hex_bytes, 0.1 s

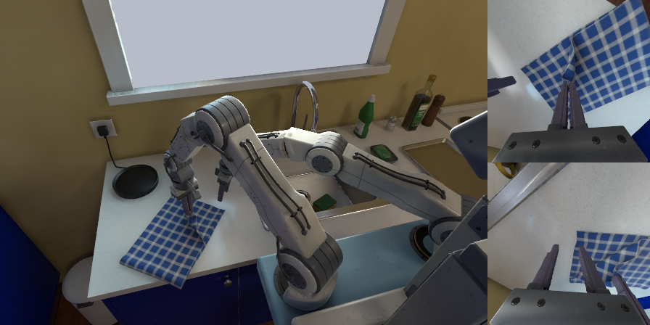R -70 802 711, -18 98 7, -38 0 -93, 40. L -183 791 621, 1 100 0, -73 1 -69, 3. Camera 1783, 1 67 74, 100 -1 0

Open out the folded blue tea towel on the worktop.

7F588A8337FA8017D580D7E28A67C58048028C0F21
